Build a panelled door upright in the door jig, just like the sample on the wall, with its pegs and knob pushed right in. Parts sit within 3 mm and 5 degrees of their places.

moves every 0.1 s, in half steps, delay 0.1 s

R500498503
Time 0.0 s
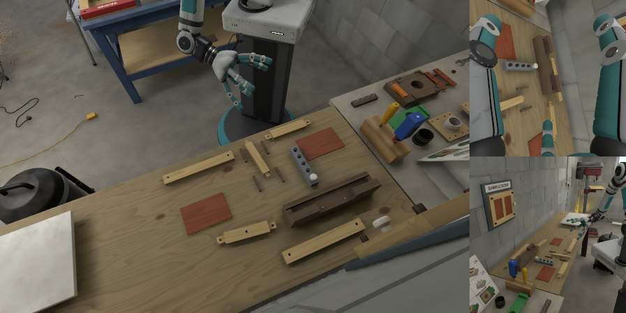C560 R504648408582538457456494410158t500410647i585472647m553573647r447573647l415472647e484538480

Ri502499499l498499499
Ri510497495l490497495
Ri519494489l481494489
Ri518494489l482494489
Ri516495489l484495489
Ri512496490l488496490
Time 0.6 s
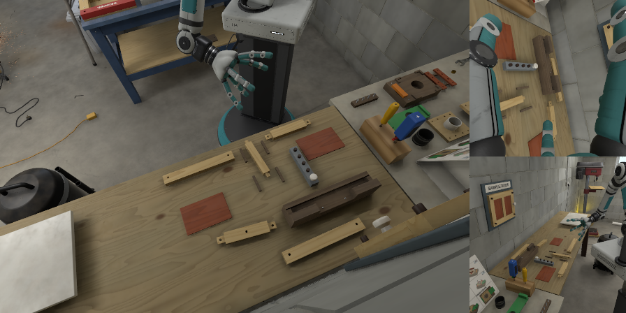C560 R504648408582538457456494410158t500410647i602467637m553573647r447573647l398467637e484538480

hold
Ri505499496l495499496
Ri502499498l498499498
R504500501497496503500t500504500m498497500r502497500
R511502500495490506500t500507500m496494500r504494500
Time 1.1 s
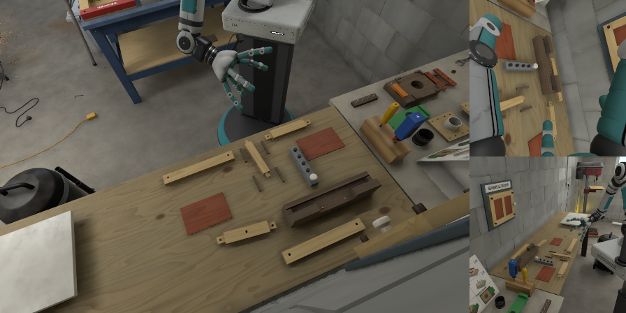C560 R504648408582538458456494410158t500410647i612463629m553573647r447573647l388463629e484538480

R517506497495484509500t500510500m494492500r506492500
R522508494492480512500t500511500m494492500r506492500
R527508492489478515500t500509500m494491500r506491500
R527508492489478515500t500507500m494491500r507491500
R527508495489476512500t500505500m494491500r506491500
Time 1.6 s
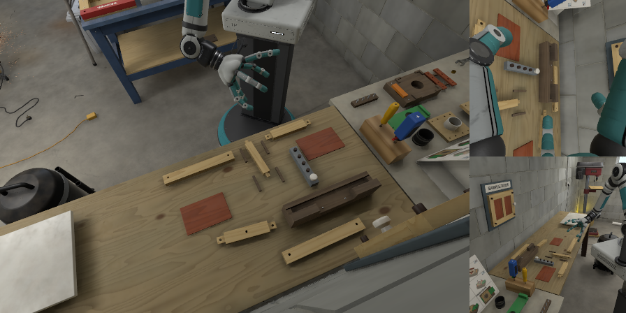C560 R510650406584545469474483405134t500425647i612463629m544561647r456561647l388463629e486538477

R525508493489476512500t500505500m493491500r507491500
R525508493488476513500t500506500m493491500r507491500
R525508493488476513500t500507500m493491500r507491500
R527508492488476513500t500508500m493491500r507491500
R527508492488476513500t500508500m493491500r507491500
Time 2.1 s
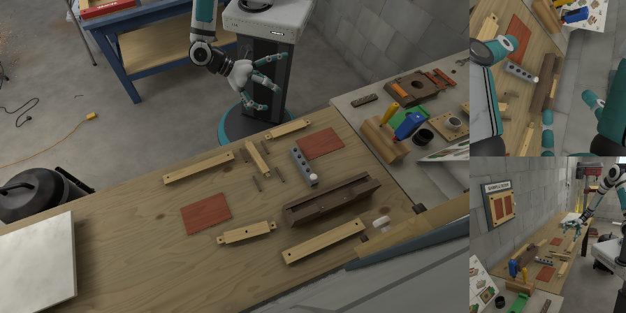C560 R517653404584552483499471404106t500434647i612463629m535547647r466547647l388463629e490540472

R525510493489476512500t500508500m493491500r507491500
R525510493488476510500t500508500m493490500r507490500
R525510493486476512500t500508500m493491500r506491500
R525510493486476512500t500510500m497495500r503495500
R527510492488476510500t500511500m497496500r502496500
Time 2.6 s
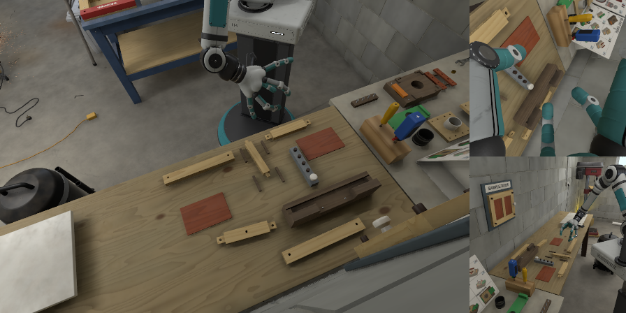C560 R525657402580560496525461411076t500446647i612463629m525534647r475534647l388463629e494541468

R527512492488476510500t500511500
R525514493488474510500t500503499m497497499r503497499
R527514492486474509500t500511497i499501502m494491497r507491497l501501502
R528514493486474509500t500503500i501500500m500500499r501500500l499500500
R528514493485474510500t500505499i499501501m499498499r502498499l501501501
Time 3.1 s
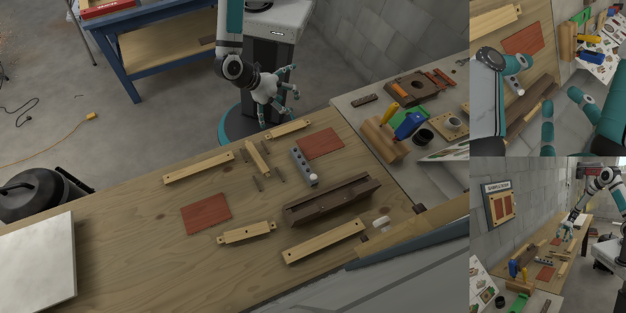C560 R532661399573568507549454426057t500460646i613463629m520528646r480528646l387463629e499544464

R527514492485474510500t500499501i499500500m503505501r497505501l501500500
R527514492486474509500i500500499m502503501l500500499
R528516493486474509500i501500499l499500499
R529518492486474509500
R529518492486474509500i500500501l500500501
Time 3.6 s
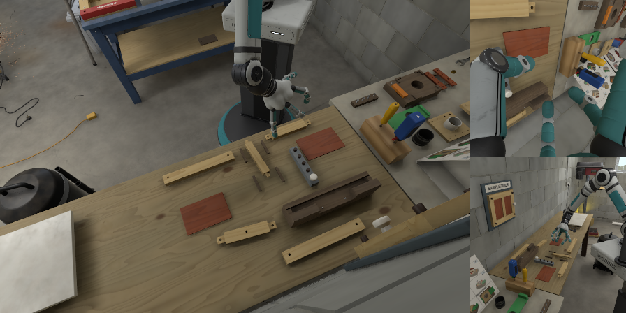C560 R540667397564576515570451448062t500461646i612464629m523531646r477532646l388464629e505546460

R529518492486474509500i500500501l500500501
R531516493488474508500
R531516493486472506500
R532516492485472508500
R532518492485472508500i501500499l499500499
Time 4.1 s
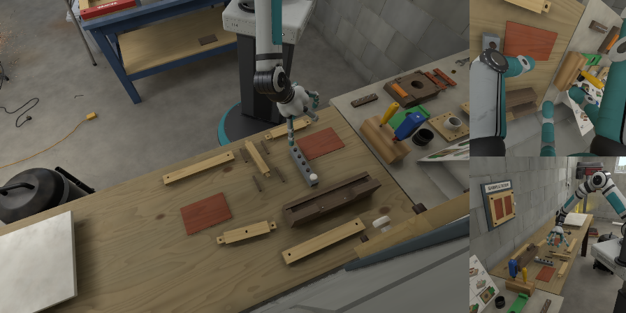C560 R548672394553582520584452475062t500461646i612464630m523532646r477532646l388464630e511549455

R528514493487476505500
R521508495490484505500
R513504498494490503500i502499498l498499498
hold
hold
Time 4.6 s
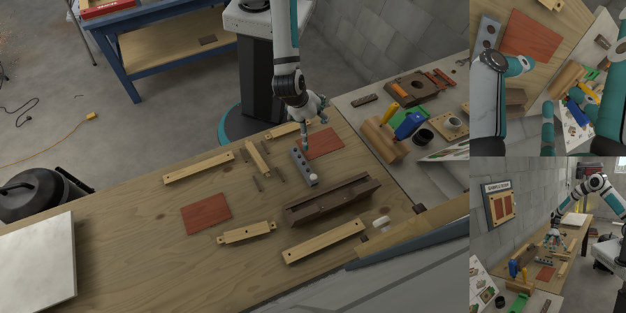C560 R554676392546586522589454494062t500461646i612464630m523532646r477532646l388464630e517552453

Ri501500499l499500499
hold
R499496504
R497496506
R497496506
hold
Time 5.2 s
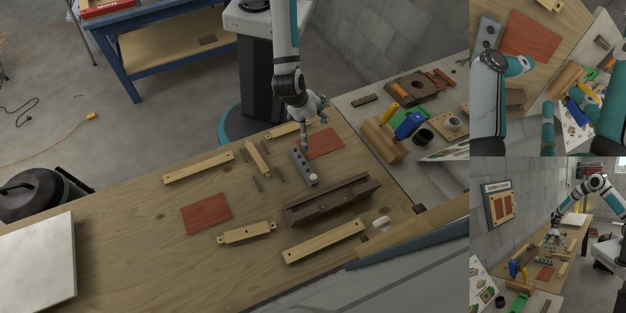C560 R554675392546586521589454493062t500461646i613464629m523532646r477532646l387464629e517552454

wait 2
R500492503
R500478503e500482500
R497464503e500466497
R497462503e501462496
R499472501e501472496
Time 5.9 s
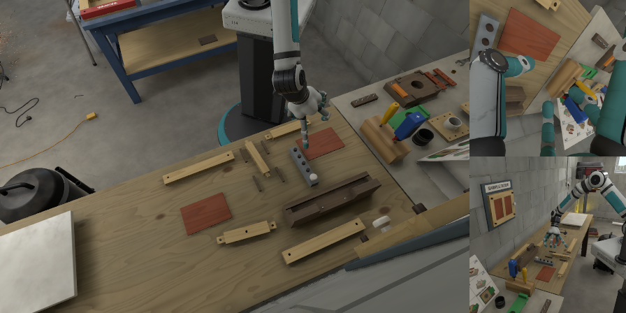C560 R554671392546586521589454493062t500461646i613464629m523532646r477532646l387464629e517547454

R500484503
hold
hold
hold
hold
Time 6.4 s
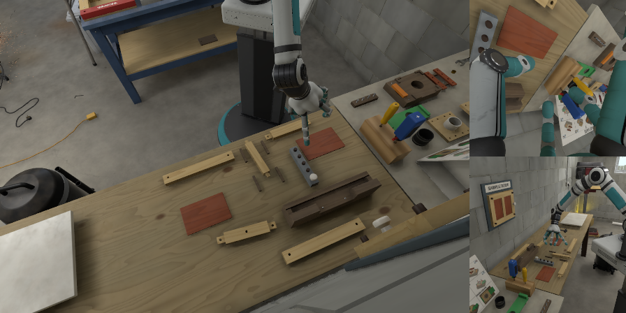C560 R554667393546586521589454493062t500461646i613464629m523532646r477532646l387464629e517543454

hold
B503500500
B508499500
B514498500
B521497500
B527497500
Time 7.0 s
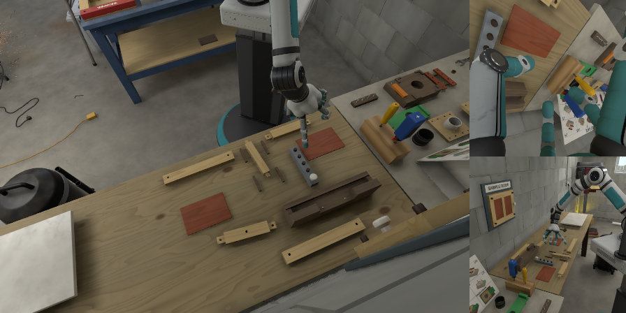C560 R552667389546586521589454494062t500461646i613464629m523532646r477532646l387464629e515544451

B532497499
B536496499
B540495500
B544495500
B547494499
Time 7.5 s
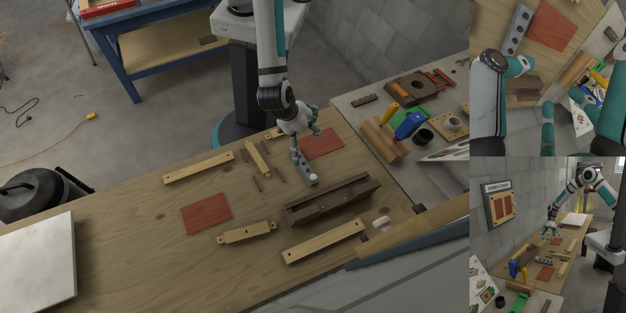C560 R542667372546586521589454493062t500461646i613464629m523532646r477532646l387464629e506544435

B549494499
B551494500
B551494500
B551494499
B550495499
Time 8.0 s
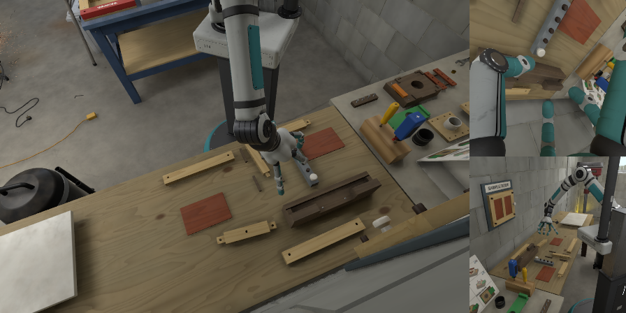C560 R527667347546586521589454493062t500461646i613464629m523532646r477532646l387464629e492544411

B548495499
B545495499
B542495500
B538495500
B533496500
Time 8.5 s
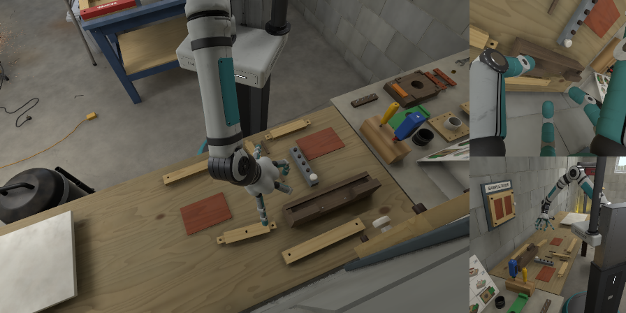C560 R515667327546586521589454493062t500461646i613464629m523532646r477532646l387464629e478543389

B528497500
B523498499
B517498499
B510498500
B504499500
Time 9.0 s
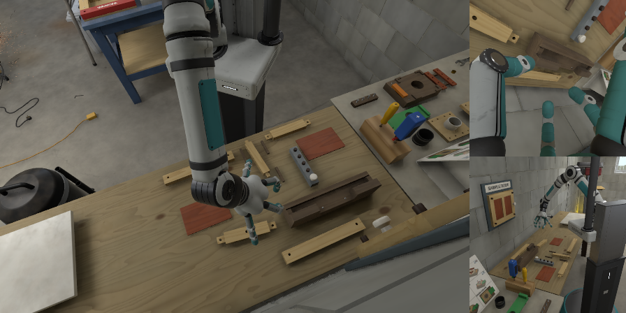C560 R507667314546586521589454493062t500461646i613464629m523532646r477532646l387464629e471543376

hold
hold
hold
hold
hold
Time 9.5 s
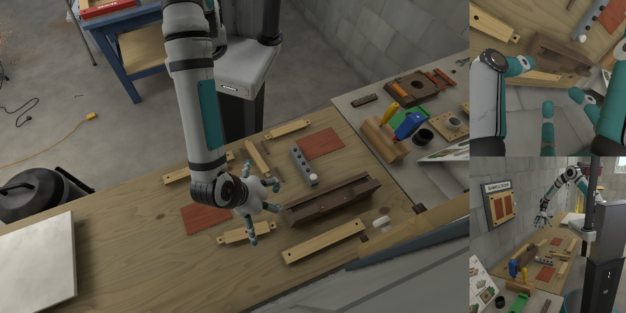C560 R507667314546586521589454493062t500461646i613464629m523532646r477532646l387464629e470543375

hold
hold
R518514495486488503500
R542532487469472507500
R563542482456460509500
R573546478449452510500
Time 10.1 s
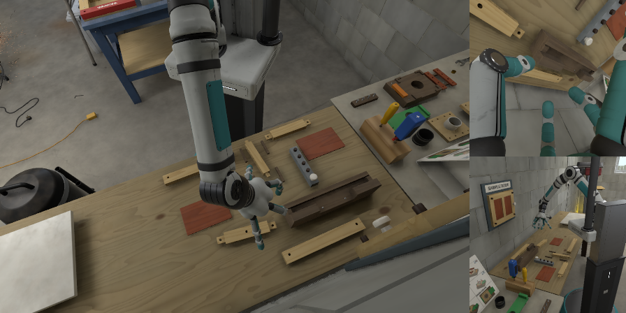C560 R511671312542589516590456507062t500461646i613464629m523532646r477532646l387464629e474544375

R578544477447444513500
R580542476451436515500
R581542477457428517500
R581544477464422518500
R579546480471418519500
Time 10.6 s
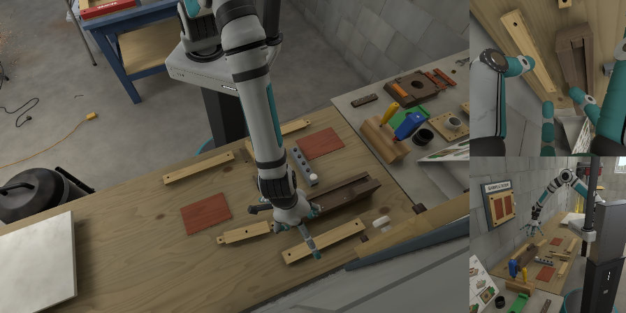C560 R533684304528596494570483569062t500461646i613464629m523532646r477532646l387464629e489550374

R572548482475416521500
R564550483480418522500
R559552484483420525500
R556558484483420528500
R550560487484428526500
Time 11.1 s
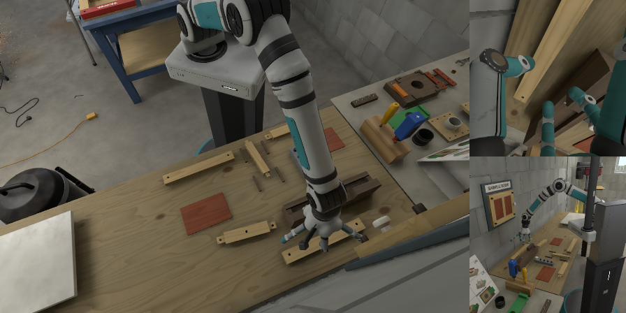C560 R552699298514599491499509600063t500461646i613464629m523532646r477532646l387464629e504567369

R530556495491458516500
R508548500496486504500
R496526502
R496506502
hold
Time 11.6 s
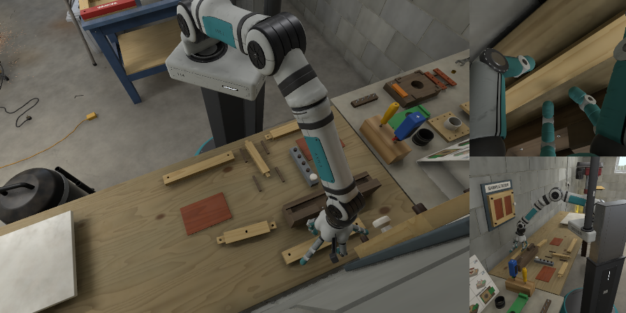C560 R559713296505599487463513592063t500461646i613464629m523532646r477532646l387464629e512582367

hold
R499510504
R499522504500502500500
R499526504
R499524504
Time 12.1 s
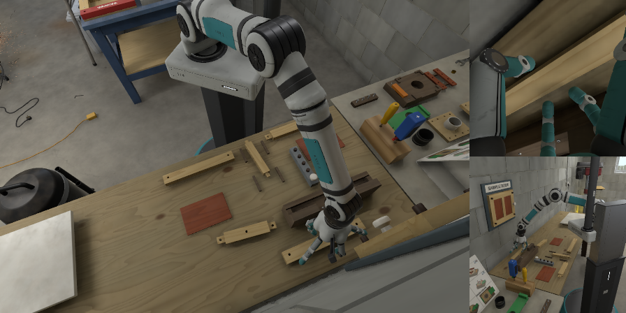C560 R558716296505599487464514592063t500461646i613464629m523532646r477532646l387464629e512584367

R499520504
R500512503
hold
R499500501
hold
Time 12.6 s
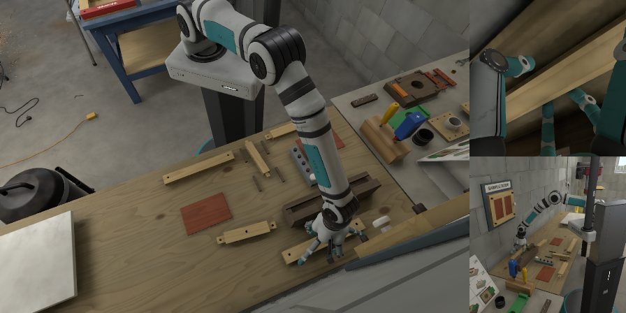C560 R558721297505599487464514592063t500461646i613464629m523532646r477532646l387464629e513588366

hold
Rt500509500i502499497m497495501r503495501l498499497
Rt500509501m497496501
Rt500509501i501499498m497496501l499499498
Rt500509500i498500502m496494500r504494500l502500501
Rm496494499r504494499
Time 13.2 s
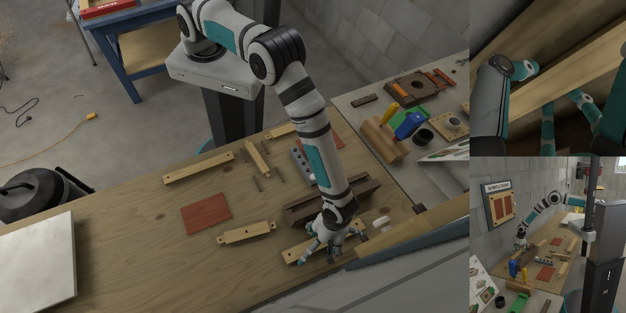C560 R558721296505599487464514592051t500469647i614463628m520528647r480528647l387463628e513588366

Rm496494499r504494499
Rt500505499m495493499r504493499
Rt500508498i500500499r504493499
Rt500511496m495492497r504493498
Rt500513495i500500499m494490496r505491497
Rt500515493r506490496
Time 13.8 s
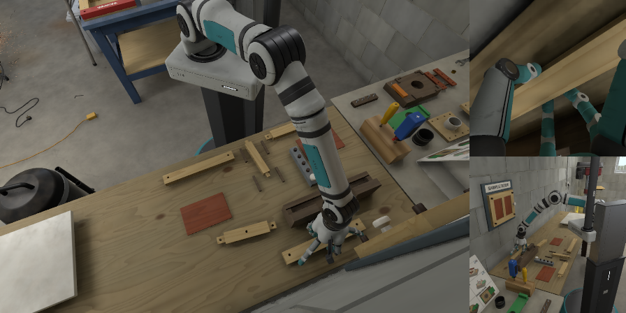C560 R558721297505599487464514592042t500473648i612464629m517524648r483524648l389464630e513588366

Rt500517491i501500500m495489495
R500492503
R499468504
R497438506
R495408512499502499500
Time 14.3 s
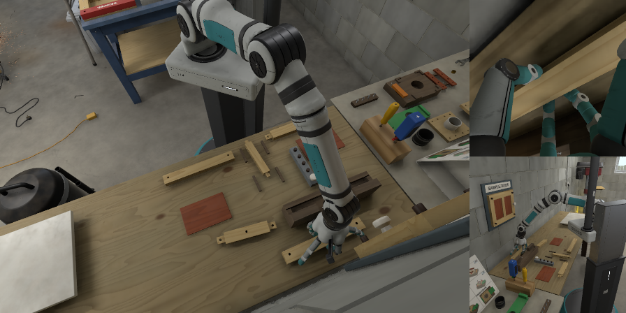C560 R558718297505599487464514592041t500475647i612464629m517525648r484525648l389464630e513586366

R490394523500508497500
R492400539502532486500
R495414553503556476500
R491424560505568472500
R485428563506574470500
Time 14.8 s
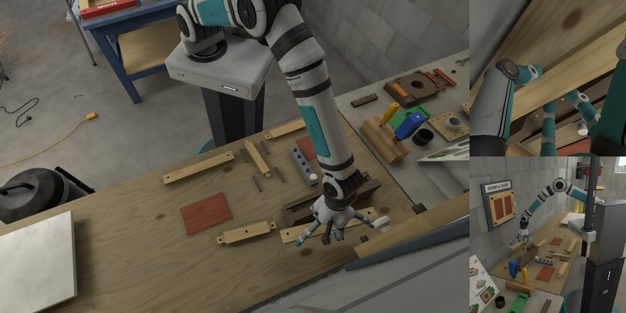C560 R557694304512598485488516598041t500475647i612464629m517525648r484526648l389464630e507561375

R478436562506576470500
R475444562505576472500
R474454560502574472500
R474462560496566472500
R482472560486548474500
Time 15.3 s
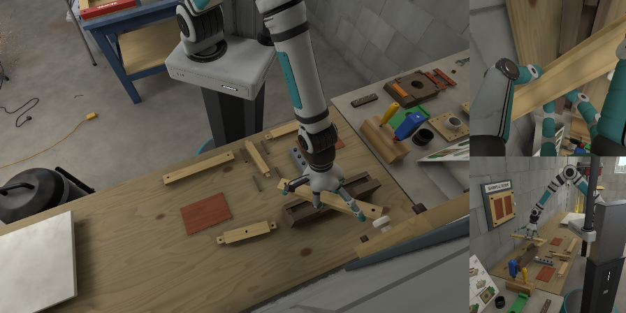C560 R552677320526593474560506580041t500475647i612464629m517525648r484526648l389464630e498540390

R491478557478532477500
R499484545482534472500
R505488532490542464500
R511492524498550455500
R516492518505558447500
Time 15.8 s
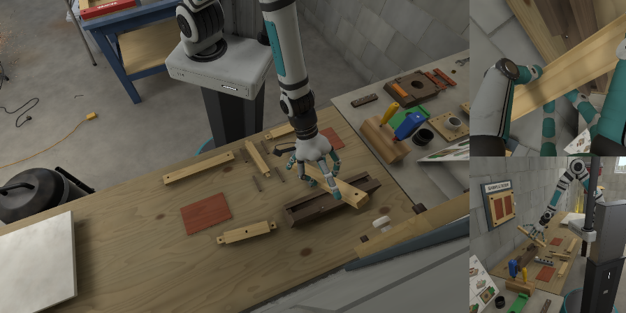C560 R550672332533581451585497553041t500475647i612464629m517525648r484526648l389464630e496532401

R522496512509560443500
R524502506509560440500
R530512497509558437500
R536522490510558436500
R542536481510556436500
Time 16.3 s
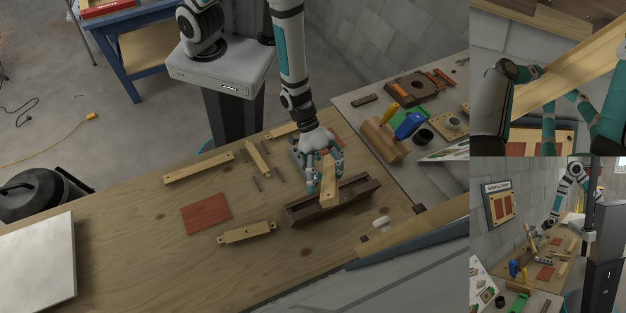C560 R558672334540563433582443496041t500475647i612464630m517525648r484526648l389464630e505537401

R544550476508552439500
R540562477506548443500
R533568482505546445500
R521566489503534456500
R507556498501516479500
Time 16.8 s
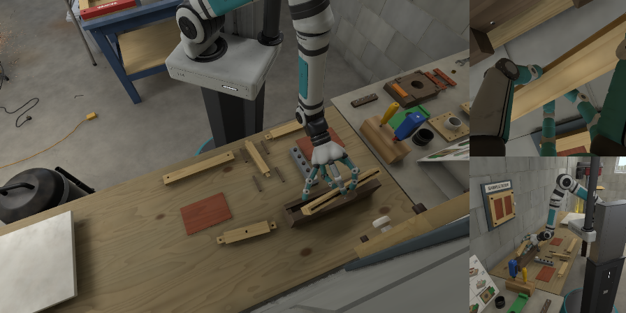C560 R569686328534547418527412461041t500475647i612464630m517525648r484526648l389464630e525558395

R499536501501504493500
hold
hold
hold
hold
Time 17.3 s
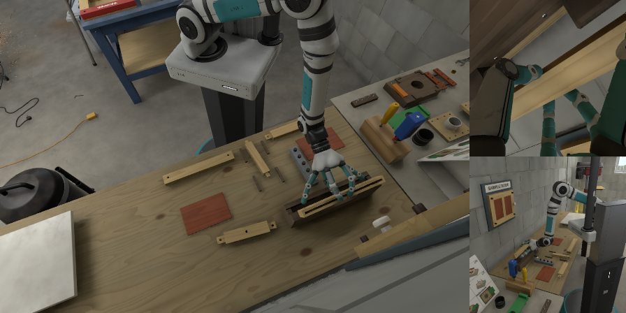C560 R570695327533544416515410459041t500475647i612464630m517525648r484526648l389464630e530567393

hold
R500498500
R499498499
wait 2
R499500501
R499506501499502499500
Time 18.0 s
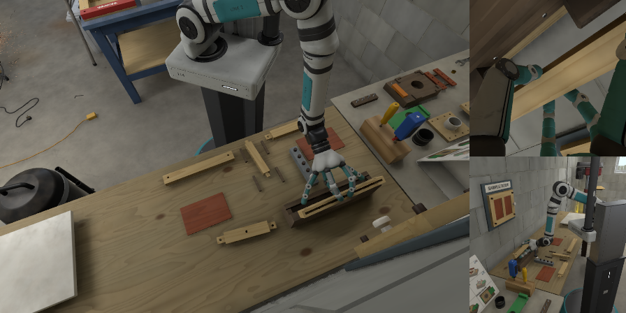C560 R570695327533544416515410459041t500475647i612464630m517525648r484526648l389464630e530567393

R497512503497504497500
R496512502497502497500
R496508502
R497506500
R499504501
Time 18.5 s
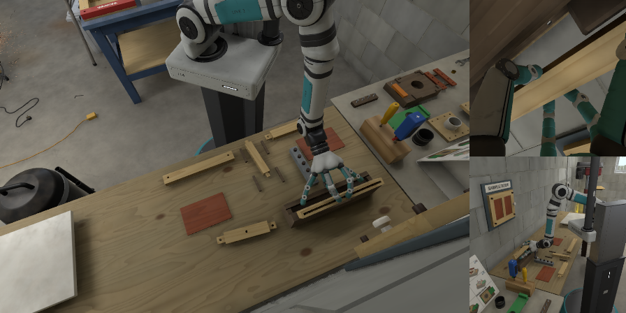C560 R570697327532542415513409460041t500475647i612464630m517525648r484526648l389464630e531571392

hold
hold
Rt500490499i500500499m504503499r494502499
Rt500493498m505503499r493501499
Rt500493498m506502499r492500499
Rt500490499m504502499r492501499
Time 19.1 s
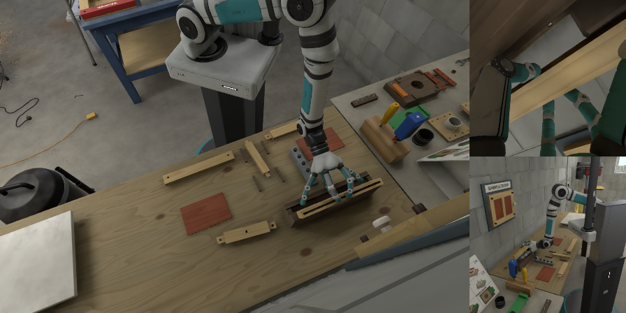C560 R570698327532542415513409460044t500472646i612464630m518525647r483526648l389464630e532572392

Rt500493501i501500500m500500499r495501498
Rt500496502m498500500r501501499
Rm497499500r505500500
Rt500502502r506500501
hold
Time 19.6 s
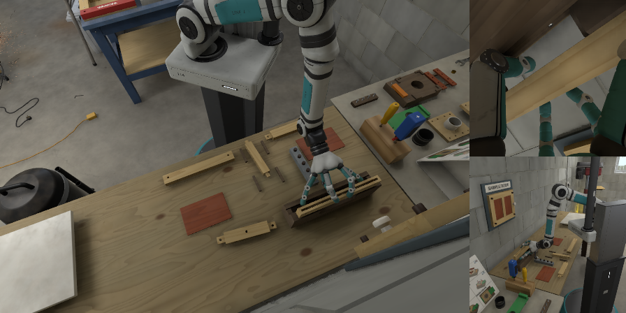C560 R570698327532542415513409460056t500462646i612464629m521527646r476527646l389464630e532572392

Rt500501500i500500499r502499500
hold
hold
R497498503
R496498507i501499499
R495498509
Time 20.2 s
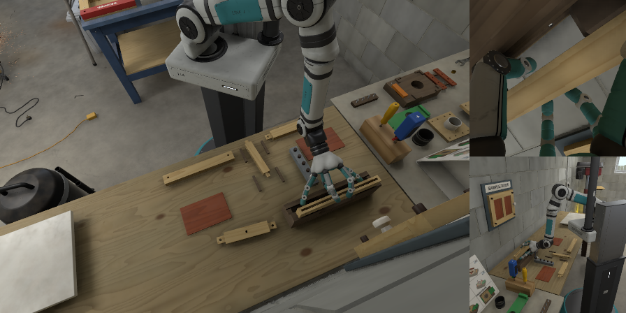C560 R570698327532542415513409460052t500463647i611464630m519526646r480527647l389464630e532572392

R495498509
R496498510
R496498510
R495498509
R495496509
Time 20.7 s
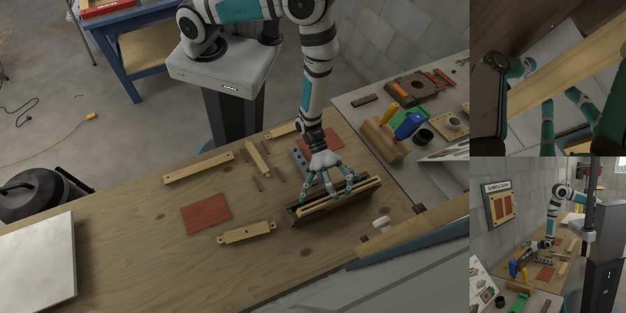C560 R569698329532542415513409460052t500463647i611464629m519526646r480527647l389464630e532571393

R496492507
R496490507
R496486507
R496482507
R497486503
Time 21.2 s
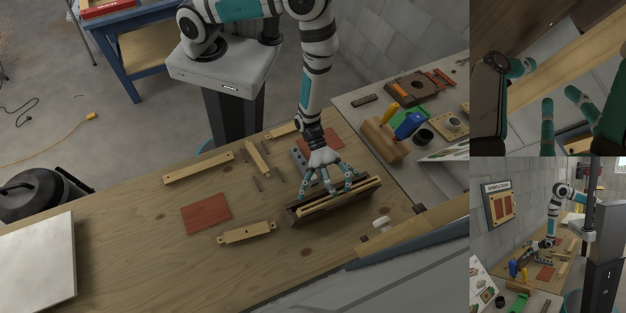C560 R568696331532542415513409460052t500463647i611464629m519526646r480527647l389464630e532569395

R499494501
hold
hold
Rt500510500m504506500r496506500
hold
Rt500511500m504506500r496506500
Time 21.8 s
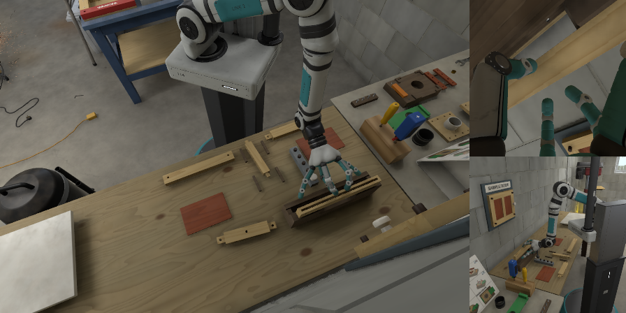C560 R568695332532542415513409460053t500468647i611464629m521528646r479529647l389464630e532568395

R497498500
hold
hold
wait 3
R499496501507500498500
R497492500518498498500
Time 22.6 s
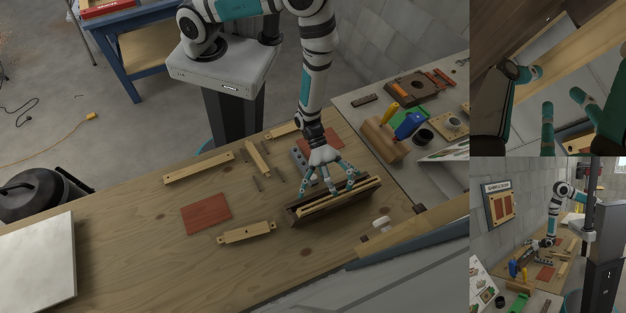C560 R568695332532542415513409460054t500476647i611464629m524533646r476533647l389464630e531568395

R496488496534496496500
R496488493551494495500
R497488492561494496500
R500490489562494501500
R500494489551494507500
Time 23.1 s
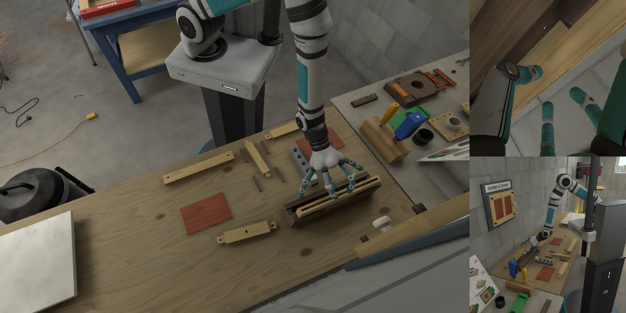C560 R568693331536568437512429431054t500476647i611463629m524533646r476533647l389464630e519554392

R500498492536496511500
R501500493527496512500
R505498494526496510500
R505500494529496513500
R505504494536492523500
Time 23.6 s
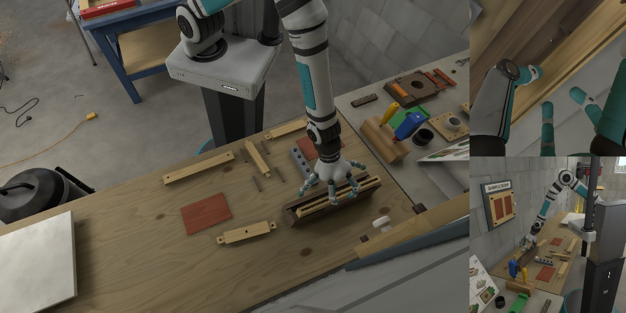C560 R568694329532588464520457412054t500476647i611463629m524533646r476533647l389464630e512550388

R504506490539490531500
R507504493535490535500
R508504497527488539500
R506502500515492528500
hold
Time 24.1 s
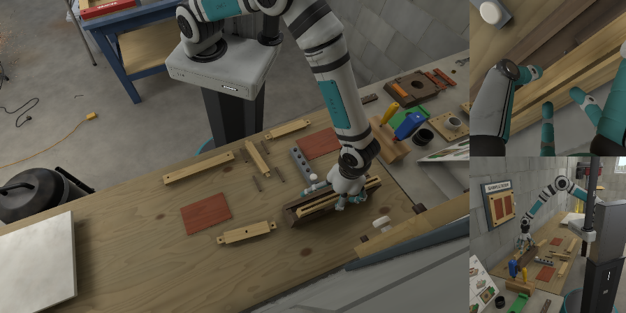C560 R570695328508600496533493406054t500476647i611463629m524533646r476533647l389464630e516561382

hold
hold
hold
hold
R499500504
hold
